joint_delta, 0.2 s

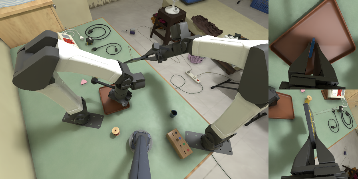R joints 32 12 107 19 49 94, 355 54 171, 8 83 -56, 69 36 63, 7. L joints 58 -3 135 55 98 -48, 198 185 17, 6 19 -98, 96 -28 0, 15. Camera -85 11 595, 51 10 -85, 19 -98 0

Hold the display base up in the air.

R500500500500500500493 L500500500500501500485
